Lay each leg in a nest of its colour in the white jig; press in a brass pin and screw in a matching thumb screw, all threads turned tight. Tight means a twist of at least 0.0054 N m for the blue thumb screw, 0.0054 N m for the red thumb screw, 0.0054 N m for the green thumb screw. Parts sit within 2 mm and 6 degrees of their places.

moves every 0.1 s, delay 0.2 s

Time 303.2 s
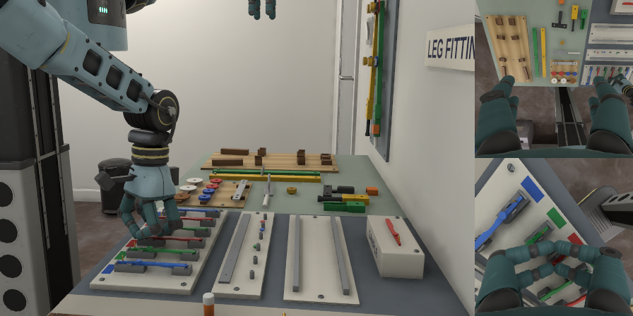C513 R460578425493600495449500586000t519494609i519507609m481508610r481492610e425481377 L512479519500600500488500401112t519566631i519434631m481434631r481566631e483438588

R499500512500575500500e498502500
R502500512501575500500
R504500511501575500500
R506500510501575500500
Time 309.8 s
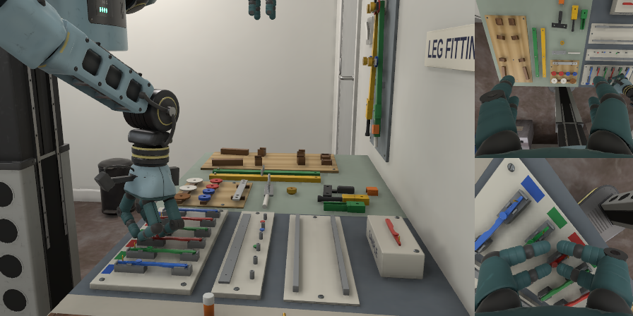C513 R461578424494600494423500564002t519491609i519509609m481509609r481491609e426481377 L513479519500600500488500401112t519566631i519434631m481434631r481566631e483438588

Rt500501500i500499499m500498499r500502499
Rt500500499i500499499m500498498r500502498
R498501501500504500500i500499498
R496501504500524500500
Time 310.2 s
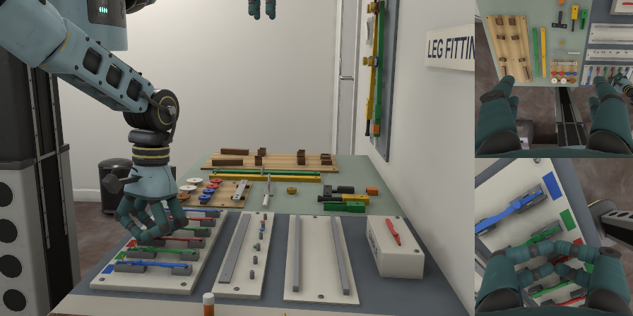C513 R461578423495600493418500557000t519493609i519507609m481508610r481492610e426480376 L512479519500600500488500401112t519566631i519434631m481434631r481566631e483438588

R494500507500548500500
R493500510500565500500
R494500511500572501500
R496500512500574501500
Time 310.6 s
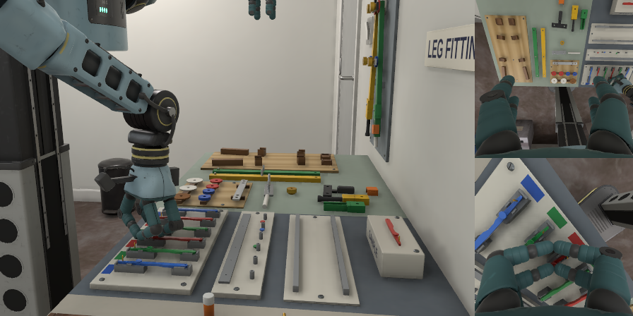C513 R460578425493600496450500586000t519493608i519507608m481508609r481492609e425481377 L512479519500600500488500401112t519566631i519434631m481434631r481566631e483438588

R499500513500575500500e499503501
R502500512500575500500
R504500512500575500500
R507500510500575500500
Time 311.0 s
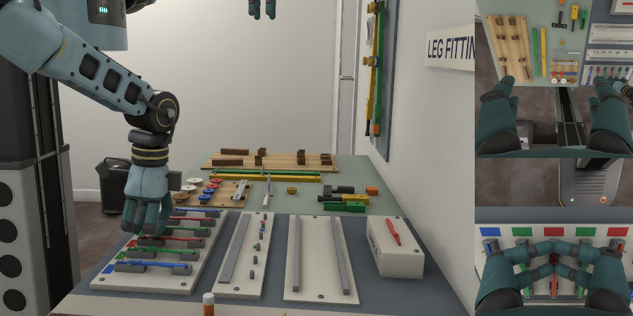C513 R459578429492600503534500594000t519493608i519507608m481508609r481492609e424483377 L513479519500600500488500401112t519566631i519434631m481434631r481566631e483438588

R508500508500571500500
R506500505501550500500t500499500i500501500m500499499r500501499
R503500503501527500500t500497501i500503501m500502500r500498500
Rt500496501i500505501m500504500r500496500
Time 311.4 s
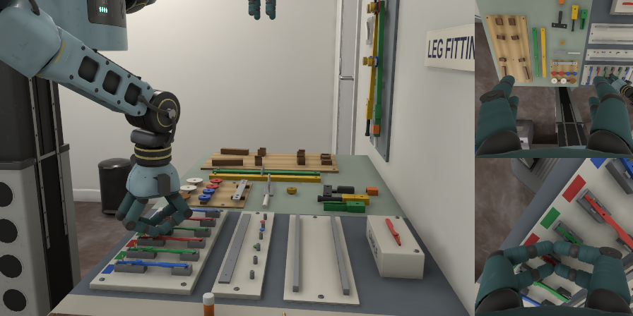C513 R462578432496600508593500538000t519492608i519507608m481508609r481492609e423484377 L513479519500600500488500401112t519566631i519434631m481434631r481566631e483438588

hold
hold
R498499500500496499500t500499500
R495498498500475499500
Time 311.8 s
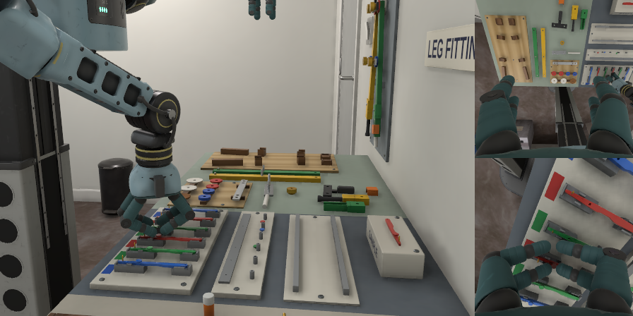C513 R462578432497600509594500533006t519489609i519511609m481511609r481489609e422484377 L513479519500600500488500401112t519566631i519434631m481434631r481566631e483438588

R492497496500452500500
R491497494500435500500
R492497492499428500500e507494499
R494498490499426500500
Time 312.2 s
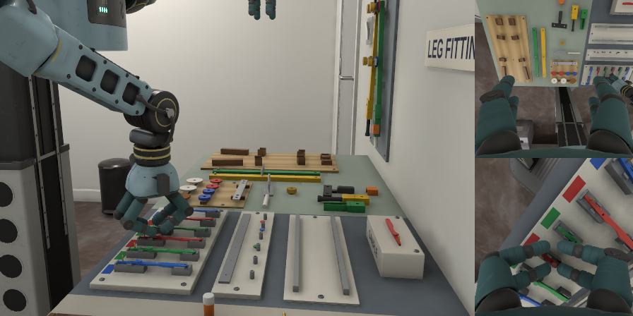C513 R460578431494600507571500570007t519488609i519512609m481512609r481488609e422483377 L512479519500600500488500401112t519566631i519434631m481434631r481566631e483438588

R496499489499425500500
R499500488500425500500
R501501488500425500500
R504502489500425500500
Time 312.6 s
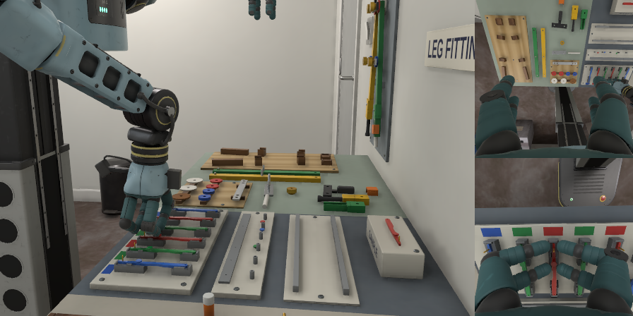C513 R459578427492600500492500600007t519488609i519512609m481512609r481488609e424481377 L513479519500600500488500401112t519566631i519434631m481434631r481566631e483438588

R505502491499429500500
R504501494499450500500
R502500497499473500500
hold
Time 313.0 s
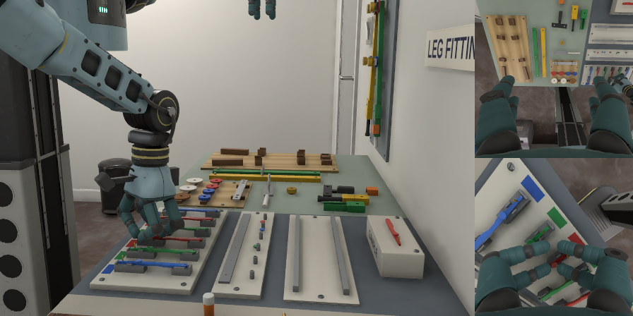C513 R461578424494600494423500564007t519488609i519512609m481512609r481488609e425481377 L513479519500600500488500401112t519566631i519434631m481434631r481566631e483438588

hold
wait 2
Rt500505500i500495500m500495500r500505500
R499500502
Rt500505500i500495500m500495500r500505500
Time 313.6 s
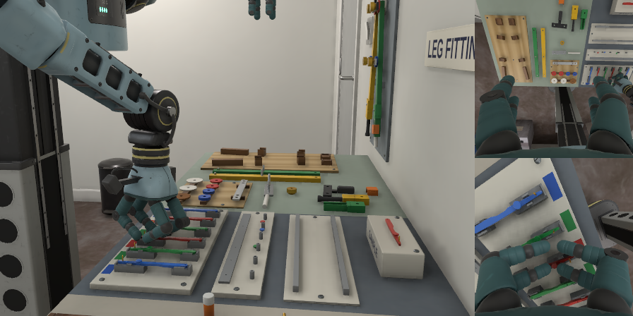C513 R461578423495600493418500557006t519489609i519511609m481511609r481489609e425481377 L513479519500600500488500401112t519566631i519434631m481434631r481566631e483438588

R498500502500504500500t500505500i500495500m500495500r500505500
R496500504500525500500t500501499i500498499m500498499r500502499
R494500507500548500500i500498498m500498498r500502498e500501500
R494500510500565500500e500503501
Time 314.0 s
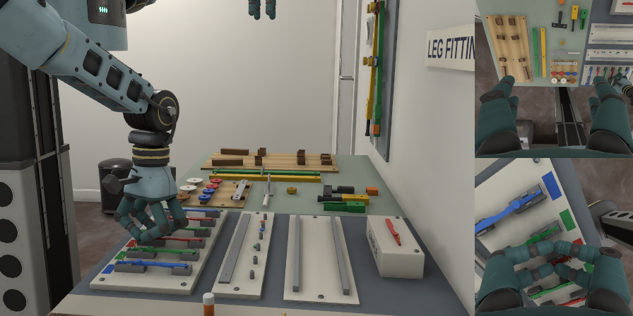C513 R461578423495600493419500559000t519494610i519507610m481508610r481492610e425481377 L512479519500600500488500401112t519566631i519434631m481434631r481566631e483438588

R495500511500572500500e499502500
R497500512500574500500
R499500513500575500500i500499499
R502500513501575500500
